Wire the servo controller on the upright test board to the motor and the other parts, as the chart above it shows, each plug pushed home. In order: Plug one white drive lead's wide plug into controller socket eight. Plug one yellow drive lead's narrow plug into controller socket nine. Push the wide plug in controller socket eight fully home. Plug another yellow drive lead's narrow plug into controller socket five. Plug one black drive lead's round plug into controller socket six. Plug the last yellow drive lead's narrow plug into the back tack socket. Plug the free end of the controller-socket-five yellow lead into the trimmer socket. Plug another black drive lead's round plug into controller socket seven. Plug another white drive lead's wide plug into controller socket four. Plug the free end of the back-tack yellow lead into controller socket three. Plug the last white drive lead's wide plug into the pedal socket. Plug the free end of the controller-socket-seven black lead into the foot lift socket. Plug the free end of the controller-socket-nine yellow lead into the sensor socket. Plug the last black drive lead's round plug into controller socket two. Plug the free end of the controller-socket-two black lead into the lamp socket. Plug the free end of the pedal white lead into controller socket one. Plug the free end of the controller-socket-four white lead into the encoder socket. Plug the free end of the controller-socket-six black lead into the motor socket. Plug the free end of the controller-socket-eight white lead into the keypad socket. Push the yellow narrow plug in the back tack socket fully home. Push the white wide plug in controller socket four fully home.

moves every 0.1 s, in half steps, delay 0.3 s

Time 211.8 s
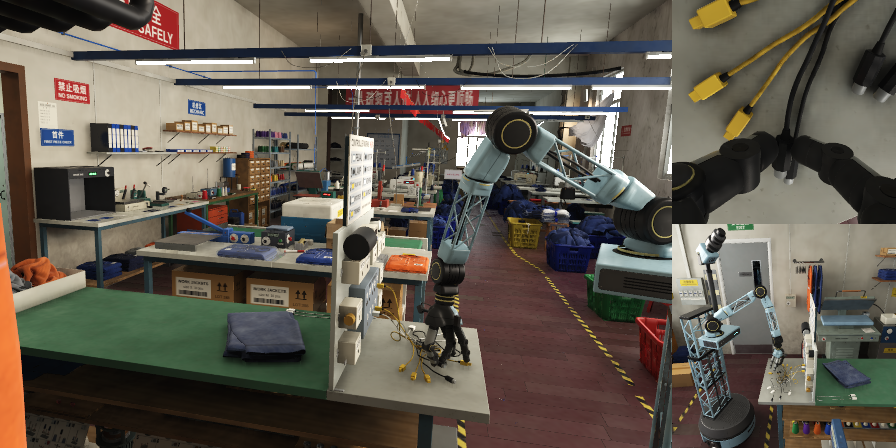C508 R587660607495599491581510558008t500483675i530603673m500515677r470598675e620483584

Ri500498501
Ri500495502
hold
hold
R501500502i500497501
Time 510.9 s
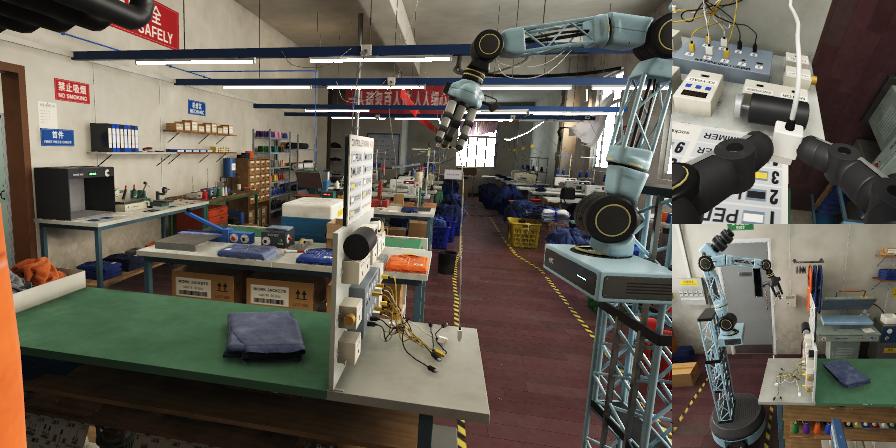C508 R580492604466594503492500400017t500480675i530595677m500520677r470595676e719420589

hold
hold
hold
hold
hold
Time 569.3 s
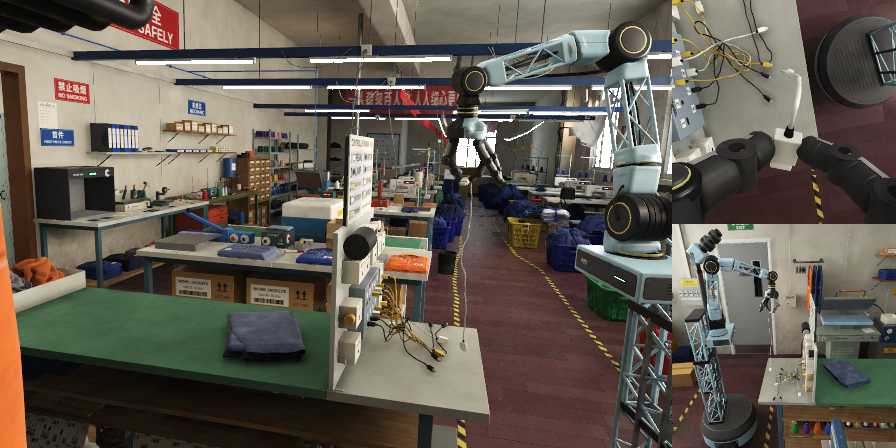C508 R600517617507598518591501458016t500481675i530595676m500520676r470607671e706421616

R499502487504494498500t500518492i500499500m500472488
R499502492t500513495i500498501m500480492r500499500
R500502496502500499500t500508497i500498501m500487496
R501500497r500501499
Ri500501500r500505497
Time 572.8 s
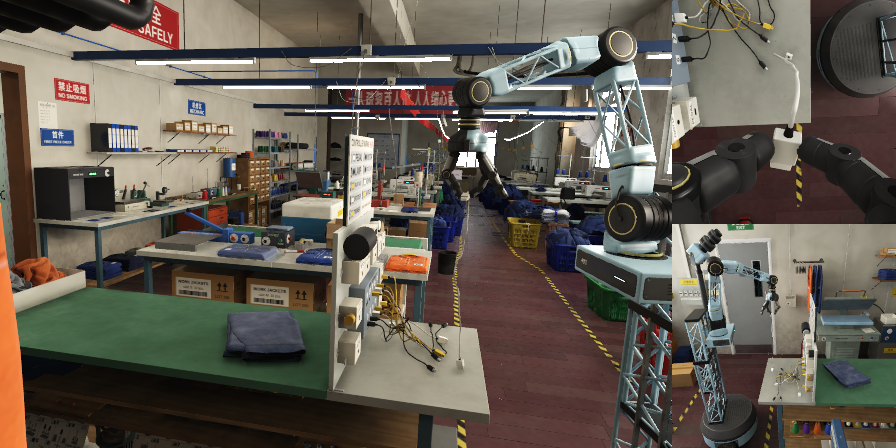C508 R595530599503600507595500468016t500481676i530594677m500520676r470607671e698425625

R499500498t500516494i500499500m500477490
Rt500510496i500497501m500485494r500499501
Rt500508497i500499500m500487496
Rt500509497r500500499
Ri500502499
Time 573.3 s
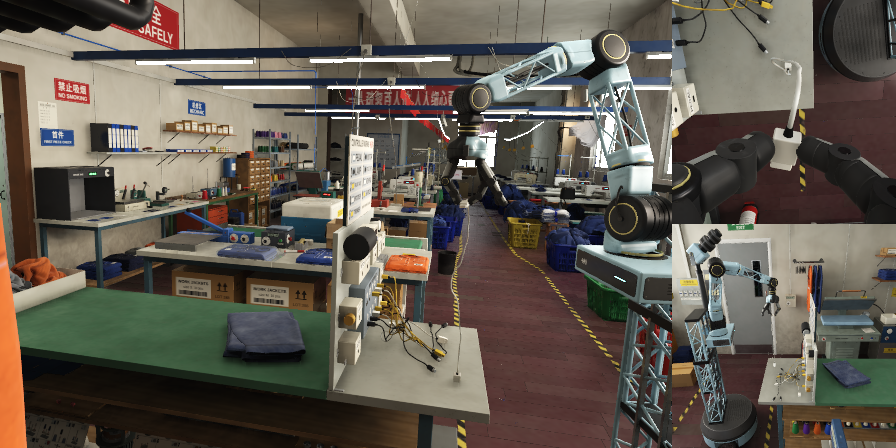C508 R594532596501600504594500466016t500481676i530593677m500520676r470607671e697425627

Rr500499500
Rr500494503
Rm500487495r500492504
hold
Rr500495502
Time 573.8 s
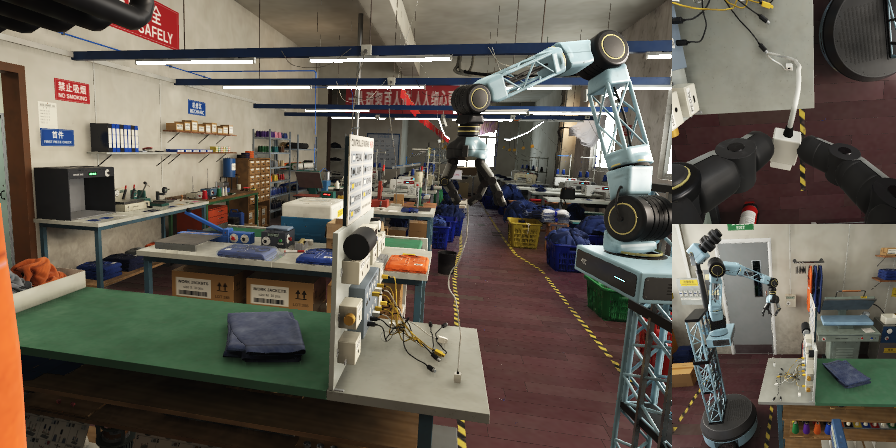C508 R594532597501600504594500466017t500480676i530594677m500520677r470605671e697425627

Rr500496502
hold
hold
hold
hold
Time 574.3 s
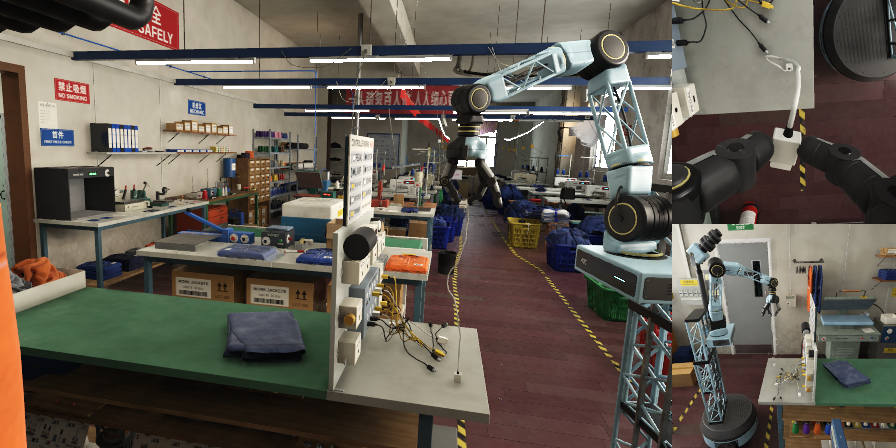C508 R594532597501600504594500466017t500480676i530594676m500520677r470596676e697425627

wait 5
R501498502
R501496502
R501494502
R502494504
R502494504
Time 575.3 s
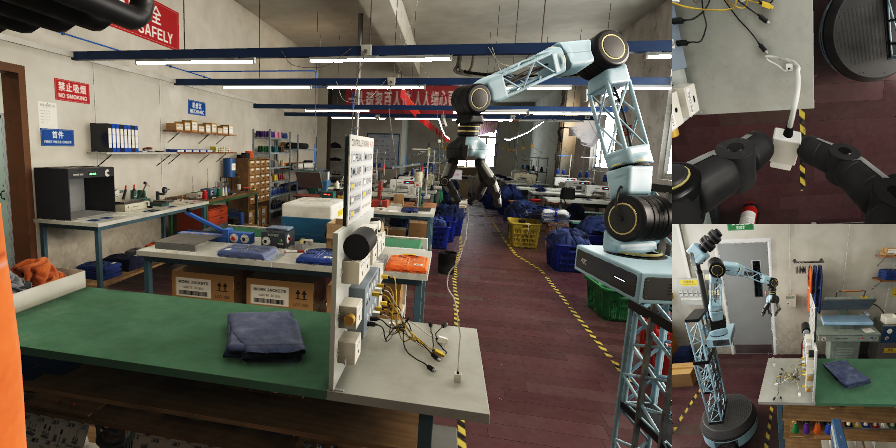C508 R594532597501600504594500466017t500480676i530594676m500520677r470595676e698425627

R502492504500502500500
R502490504
R501488506e506500504
R501488508e507500506
R503486507500502500500e508500503
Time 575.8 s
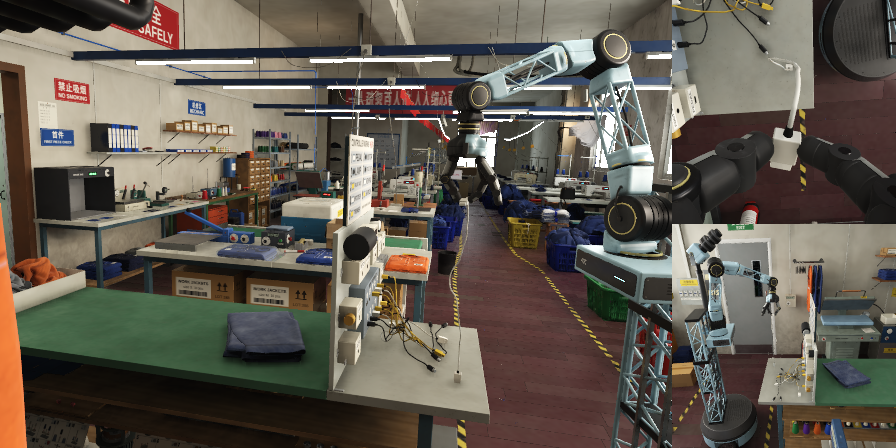C508 R594530598501600504594500465017t500480676i530594676m500520677r470595676e699425626

R503486507
R503484507500502500500
R504482509500502500500
R504482509
R504480509500502500500e513494485
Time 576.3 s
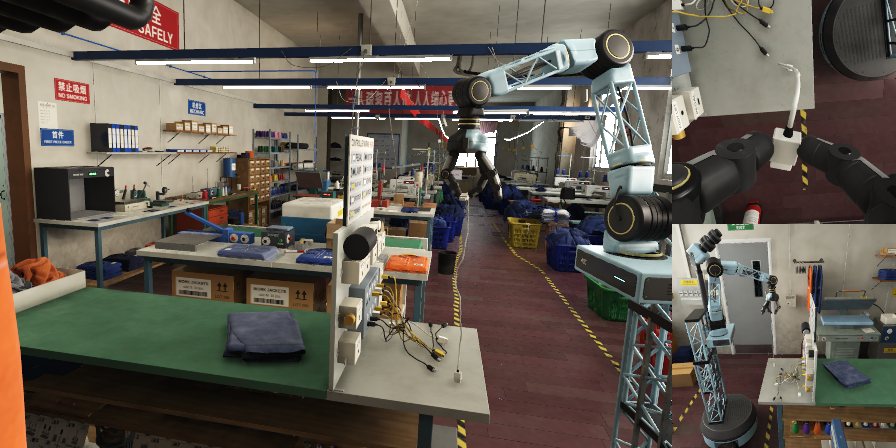C508 R595527599501600504593501465017t500480676i530594676m500520677r470595676e701424627

R504480509e515492478
R504478509500502500500e514492477
R505478511499502498500e515492474
R505480511499504498500e514490468
R507482510e515490465
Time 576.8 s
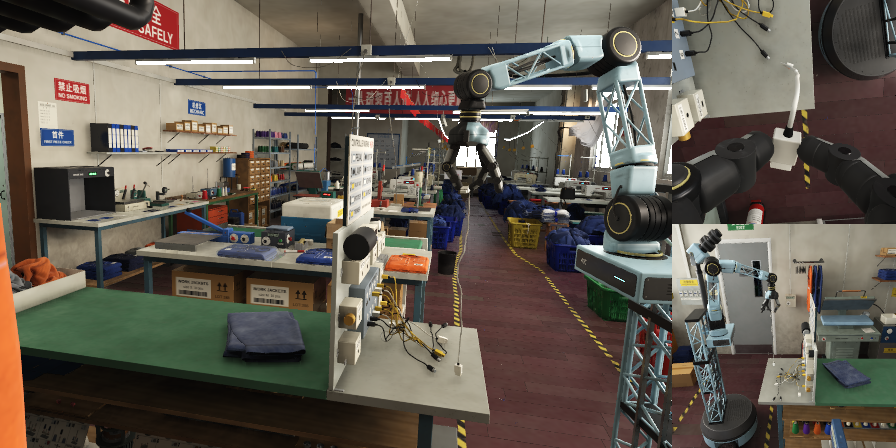C508 R596521602501600503593501463017t500480676i530594676m500520677r470595676e705423622

R506482508500502500500e514490461
R504484509e512492458
R503486507500502500500e509492457
R502488505e508492453
R504488505e505494452
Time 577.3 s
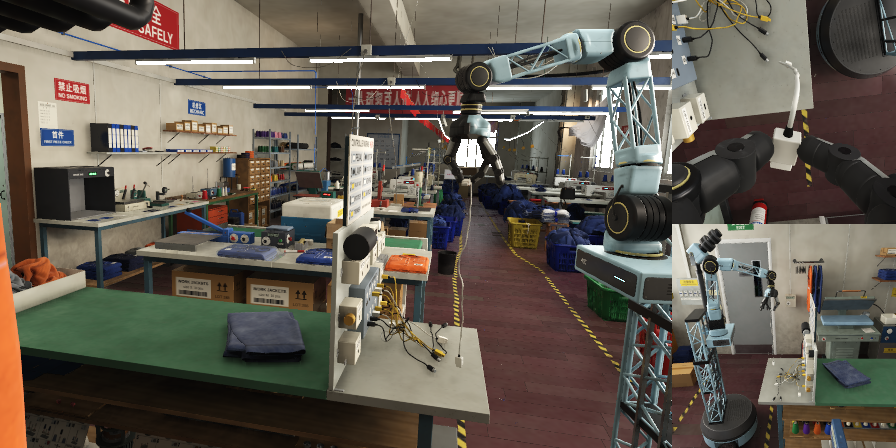C508 R597516605501600503592500461017t500480676i530594676m500520677r470595676e709420613

R503490503500502500500e504496450
R502494504e501496447
R502494504e500496454
Re501498471
R502496504e502500484
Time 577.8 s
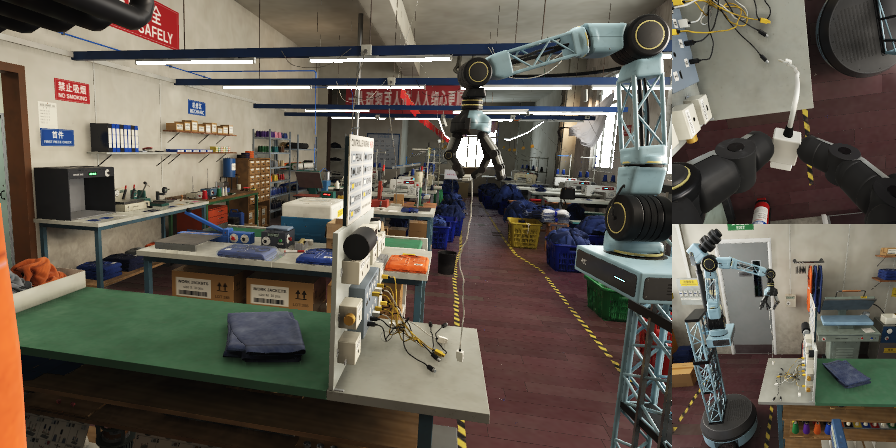C508 R598514606501600502591500459017t500480676i530594676m500520677r470595676e710419599

Re501500487
hold
hold
R501498502e501500502
R502496504500502500500e502500505
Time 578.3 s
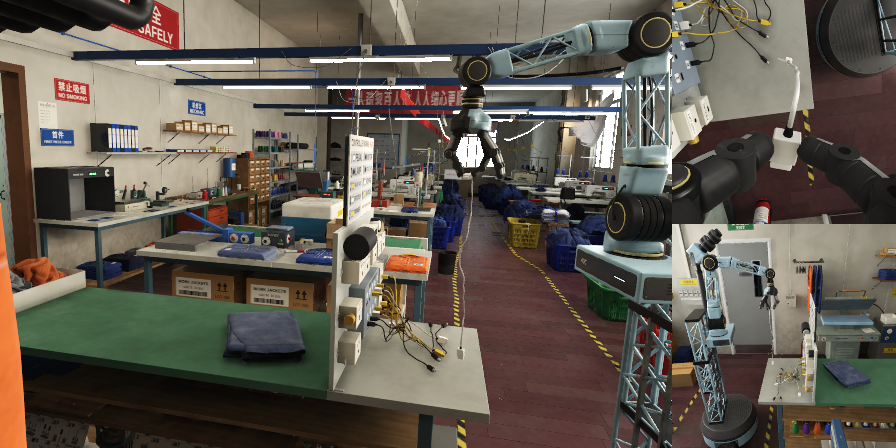C508 R598513606501600503591500459017t500480676i530594676m500520677r470595676e710418594

R502494505e504500509
R502492505e504500509
R502492505e505500507
R502492504500502500500e504500505
R502494504e503500503
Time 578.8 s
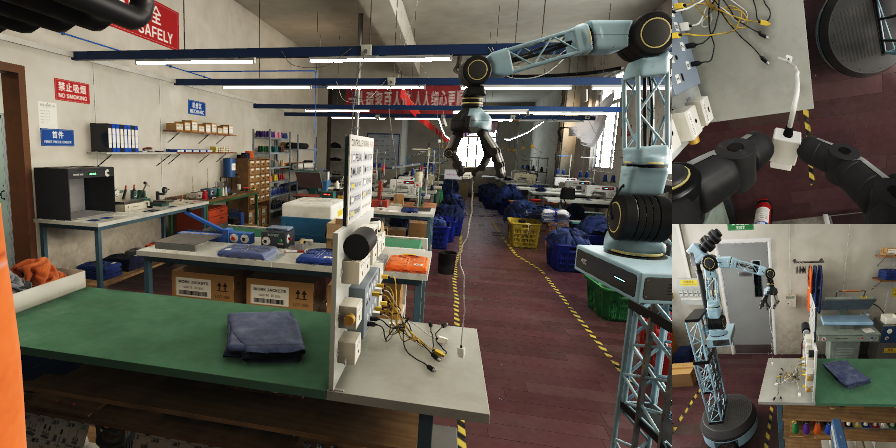C508 R599512607501600503591500458017t500480676i530594676m500520677r470595676e711419595

R502494504e503500501
R502494505e503500501
R502494505500502500500e502500499
R502494504e504500498
R502494504e501500497
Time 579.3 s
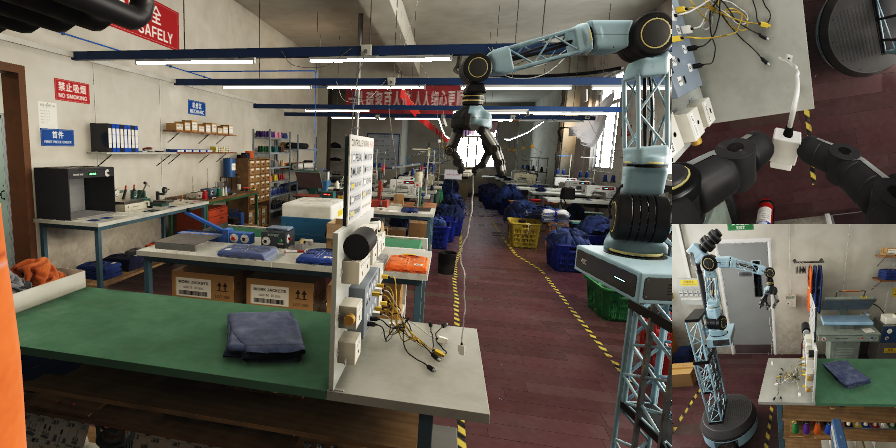C508 R599510608501600503591500458017t500480676i530594676m500520677r470595676e712419597

R502496504e501500497
R502496505500502500500e501500497
R501498506
R501498506498502501500
R499498503
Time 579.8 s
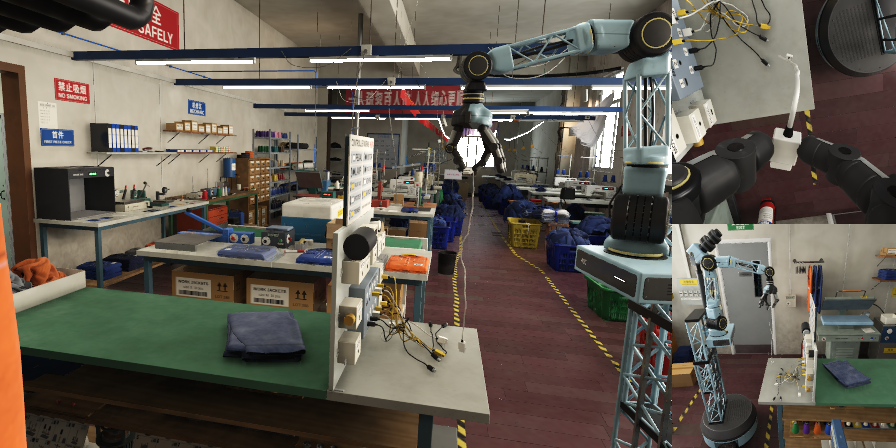C508 R599509609501600503590500456017t500480676i530594676m500520677r470595676e712419596

R500498504
R500500504500502500500
R500500504
R501500506
R501500506500502500500
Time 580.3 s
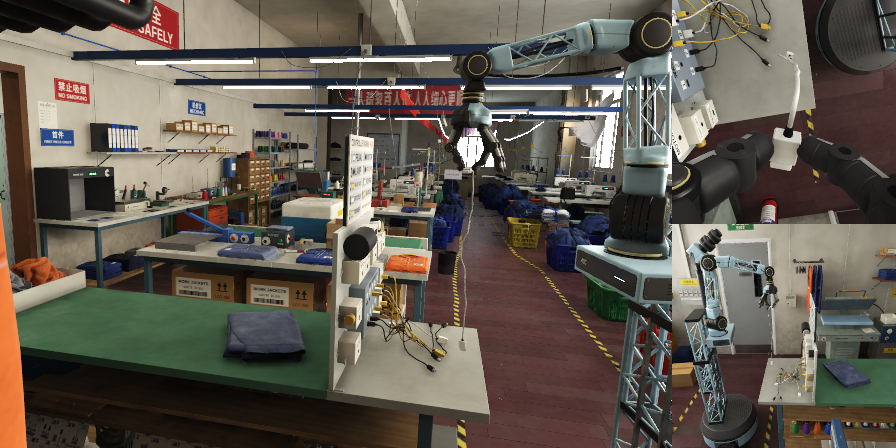C508 R599509611501600502589500455017t500480676i530594676m500520677r470595676e712419596

R499502507
R498504505
R498504505500502500500
R499504507
R499504507
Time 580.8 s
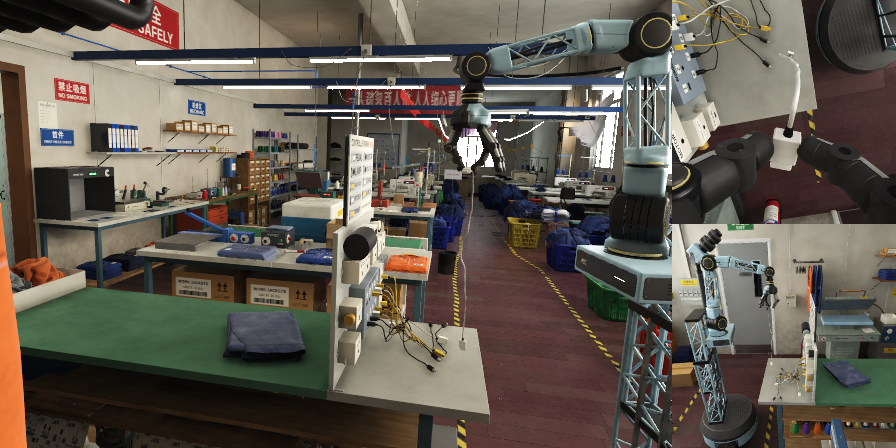C508 R599509612501600502589500454017t500480676i530594676m500520677r470595676e712419596

R499506507
R499506507500502500500
R499506507
R498506505
R498506505500502500500
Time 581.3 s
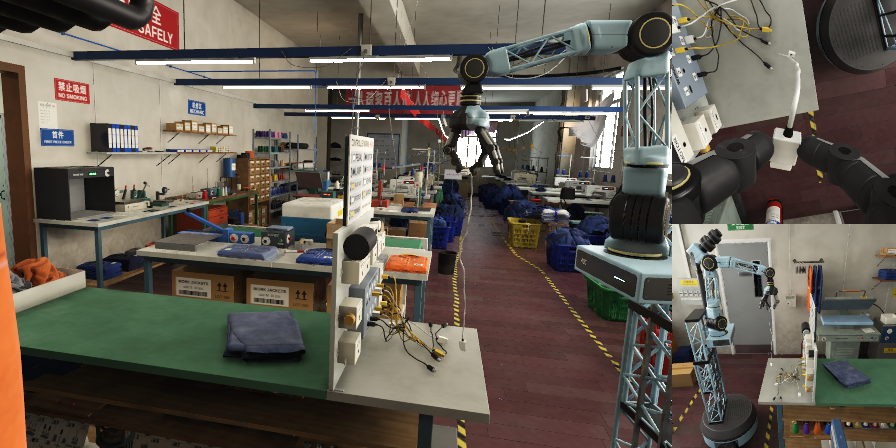C508 R599510614501600502588500453017t500480676i530594676m500520677r470595676e710419595

R496506506
R497506508e496500506
R497506508
R498508510498502501500
R499512512
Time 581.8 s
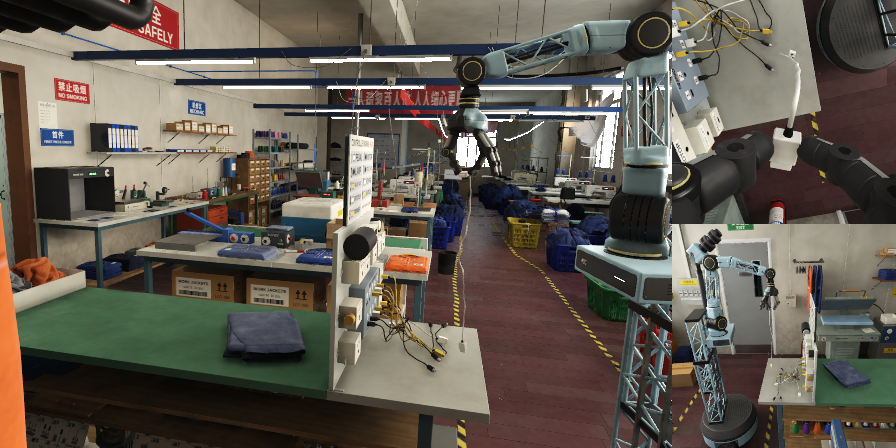C508 R598512615501600501588500452017t500480676i530594676m500520677r470595676e709419593

R497514512
R497514512
R497514514
R497512512500502500500
R497508508
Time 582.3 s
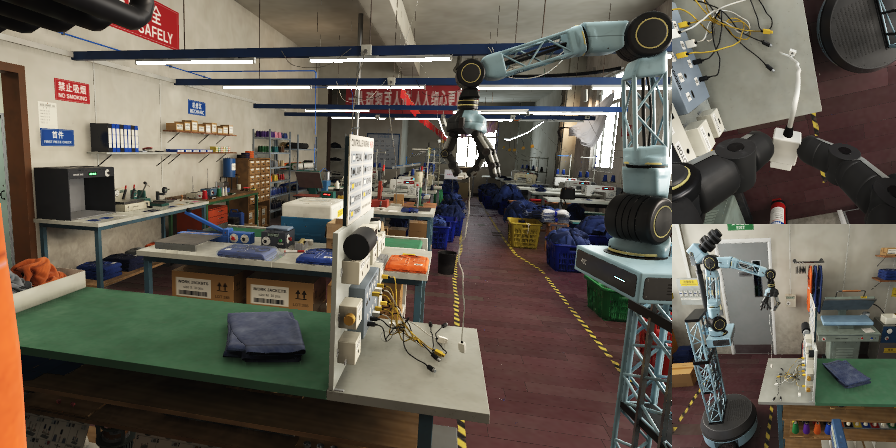C508 R598514617501600501587500451017t500480676i530594676m500520677r470595676e708419594

R498506505501502502500
R499506507e500500509
R500506509
R498508510
R497510508500502500500
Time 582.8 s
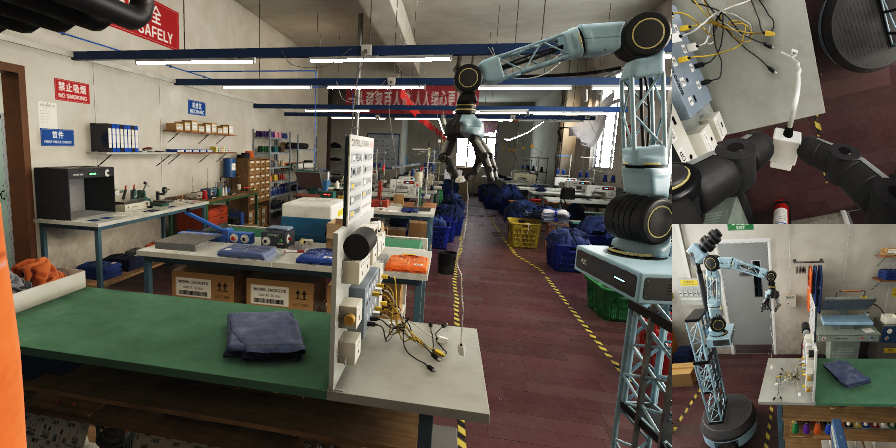C508 R597516619500600501586500450017t500480676i530594676m500520677r470595676e707419594

R499508507
R500506504
R500506504
R498506505
R498506505
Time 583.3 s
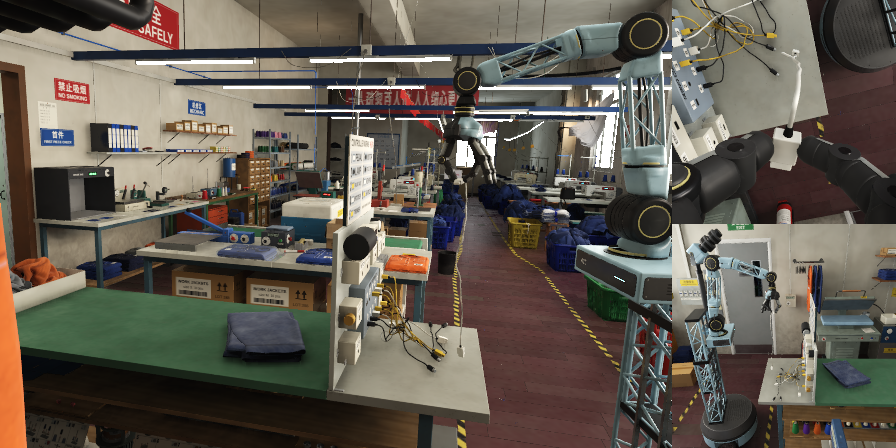C508 R597518621500600501586500449017t500480676i530594676m500520677r470595676e706419595

R500504504498502501500
R500504504
R500504504
R500504504
R500502504e500500509
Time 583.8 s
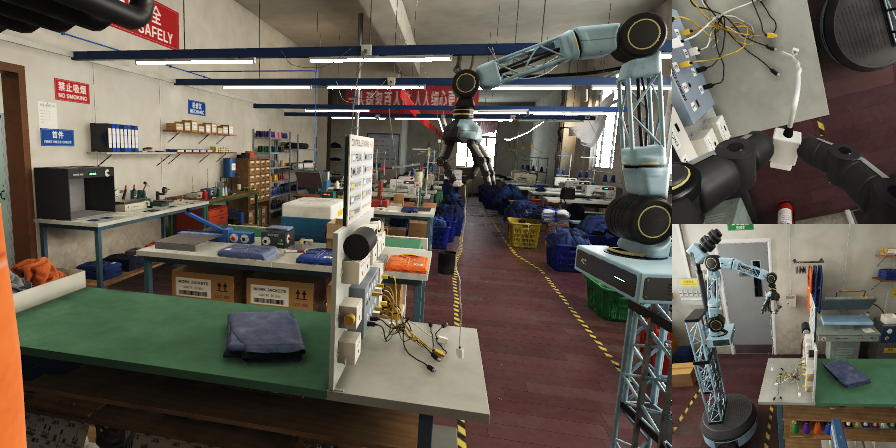C508 R596520622500600500586500448017t500480676i530594676m500520677r470595676e705419595

hold
R500502504
hold
R500502500
R500502500
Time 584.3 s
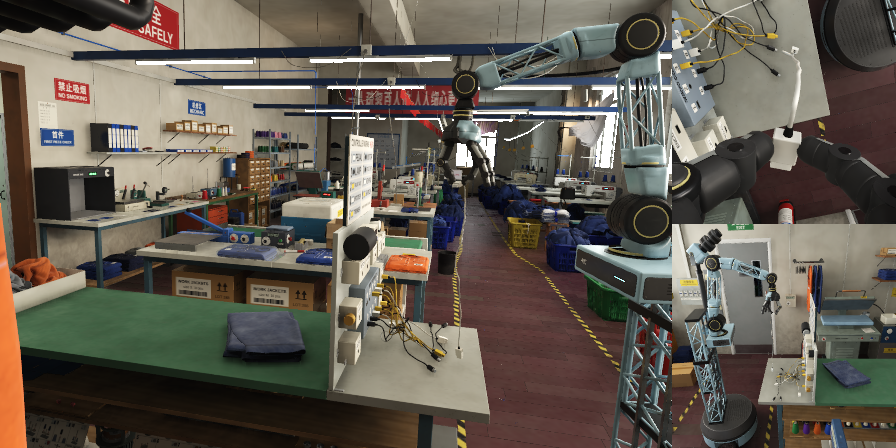C508 R596520623500600500586500448017t500480676i530594676m500520677r470595676e704419596

hold
hold
hold
hold
hold
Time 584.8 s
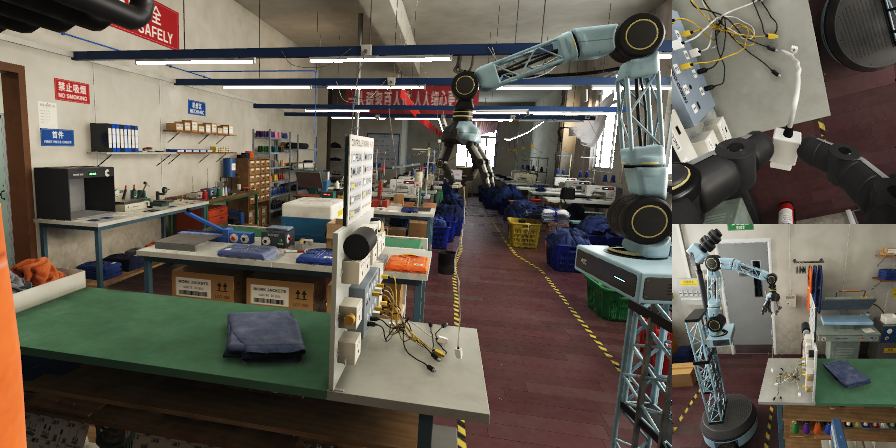C508 R596521623500600500586500448017t500480676i530594676m500520677r470595676e704419596

hold
hold
hold
R499500494
R498500486500496500500
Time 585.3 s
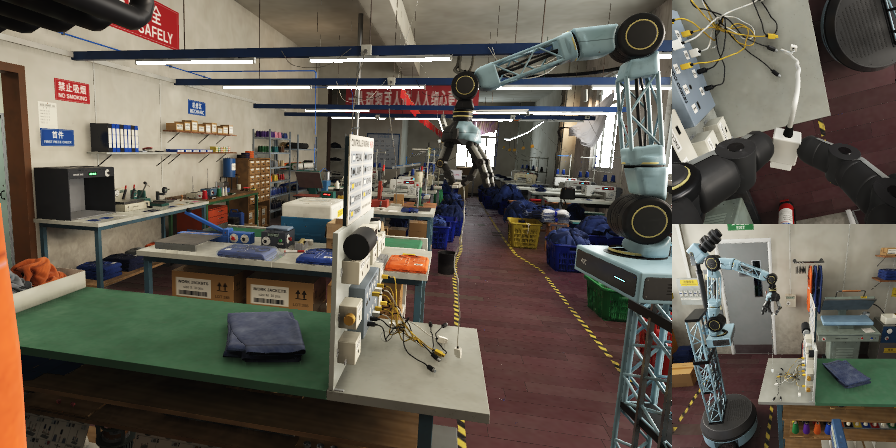C508 R596521623500600500586500448017t500480676i530594676m500520677r470595676e704419596

R498500475500492500500
R496502465498490501500
R495502459498490501500
R496502456498490501500
R496502456498488501500
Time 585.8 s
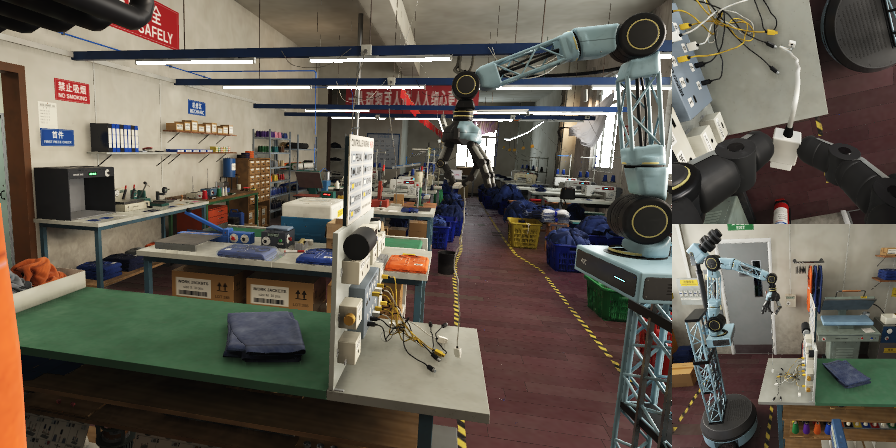C508 R595521618499600499588500452017t500480676i530594676m500520677r470595676e705419596

R495502454498488501500
R493504455496488502500
R493504455496488502500
R493508453496490500500
R492512451496492500500
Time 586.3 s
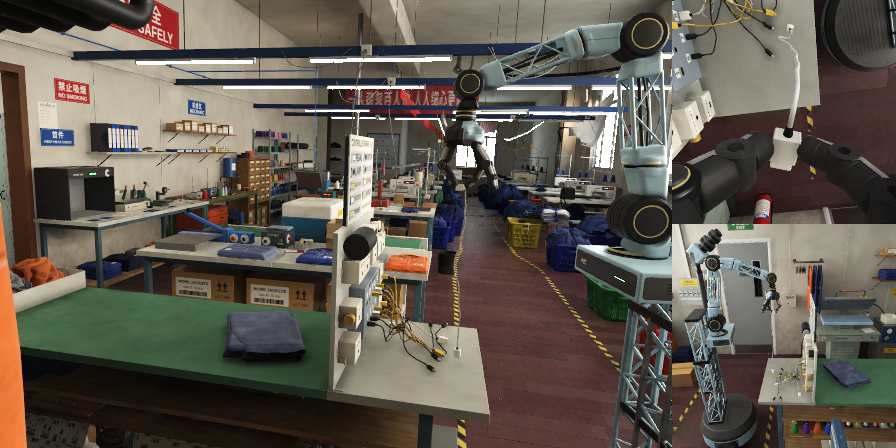C508 R594522606499600498592500462017t500480676i530594676m500520677r470595676e705419595

R487516451495494502500
R486518449493494503500
R487518447493494503500t500511496m500486495
R487520447493496503500t500510496m500487495
R487520447492496501500
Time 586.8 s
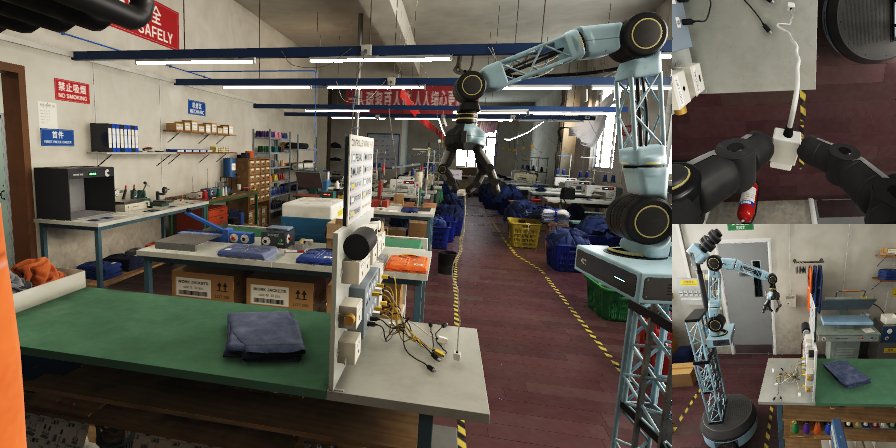C508 R591525593498600493595500469017t500480676i530594676m500520677r470595676e702419594

R486522447490496502500t500511496m500486495
R481528447493500503500t500509496m500487495r500499500
R478534444493502503500t500511496m500486495
R477538442493504503500t500513495m500482493
R474540441493506503500t500515494m500479491r500501500
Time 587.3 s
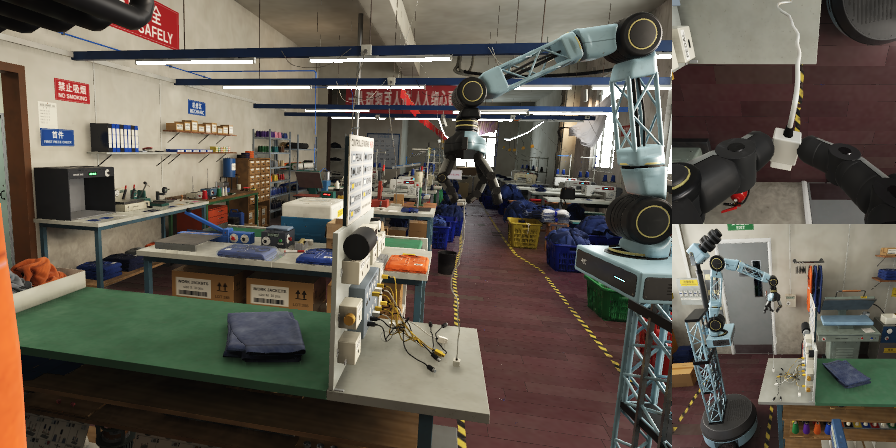C508 R588531580497599487596499472017t500480676i530594676m500520677r470595676e699420593

R474540441493506503500t500517493m500476490
R475542443493506503500t500519492m500473488
R475544443493508503500t500521490m500470486
R474544446495510502500
R469550459495514502500t500522490m500469485
